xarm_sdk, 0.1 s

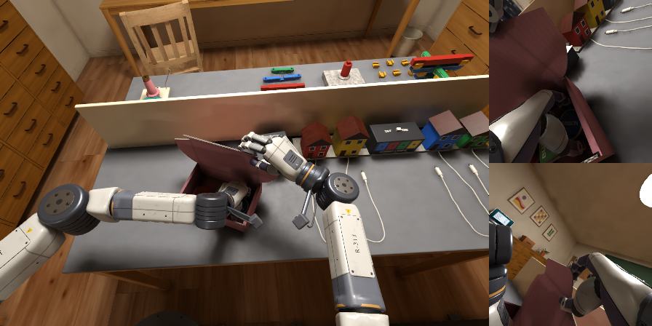R 649 -220 232, 26 82 -51, 17 48 86, 42, tips 15 19 124, 24 76 125, 6 75 125, -10 40 66, -21 39 59. L 592 -200 20, 0 0 -100, -100 6 0, 67, tips 15 -6 125, 24 -88 126, 6 -88 125, -10 -40 66, -21 -39 60. Base. Camera 335 -335 696, 51 21 -83, 30 -95 -5
right.set_servo_cartesian([649.2, -219.7, 231.9, 120.3, -0.8, 161.7])
right.set_gripper_position(368)
right.move_thumb(14.8, 18.7, 124.5)
right.move_index(23.8, 75.7, 125.4)
right.move_middle(6.0, 74.9, 125.1)
right.move_ring(-9.6, 40.4, 65.8)
right.move_little(-21.3, 38.9, 59.3)
left.set_servo_cartesian([591.9, -199.6, 19.9, 179.8, 0.0, -93.4])
left.set_gripper_position(590)
left.move_thumb(15.2, -6.0, 124.7)
left.move_index(23.9, -87.7, 125.8)
left.move_middle(6.3, -87.5, 125.2)
left.move_ring(-10.3, -40.4, 66.1)
left.move_little(-21.4, -38.7, 59.9)
base.move(0.0, 0.0, 0.0)

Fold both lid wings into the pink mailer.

right.set_servo_cartesian([648.5, -222.4, 233.5, 120.3, -0.7, 161.7])
right.move_thumb(14.9, 18.6, 124.4)
right.move_index(24.2, 75.0, 125.5)
right.move_middle(6.0, 75.1, 125.1)
right.move_ring(-10.2, 40.4, 65.9)
right.move_little(-20.8, 38.9, 59.5)
left.set_servo_cartesian([591.8, -199.6, 25.9, 179.8, 0.0, -93.4])
left.set_gripper_position(591)
left.move_thumb(15.2, -6.1, 124.7)
left.move_index(23.9, -88.0, 125.7)
left.move_middle(6.2, -88.4, 125.1)
left.move_ring(-10.4, -40.5, 65.4)
left.move_little(-21.1, -38.8, 60.0)
